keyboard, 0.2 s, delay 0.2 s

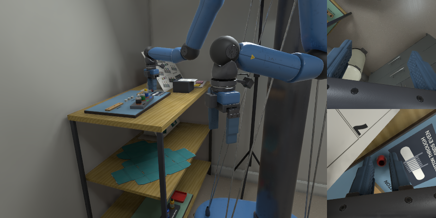R -86 299 1409, 0 100 0, 70 0 -72, 28. L 155 261 588, 0 100 0, 24 0 -97, 94. Base. Camera 1200, -1 30 95, 100 5 0

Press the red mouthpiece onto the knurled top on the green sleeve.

R> f1 x28
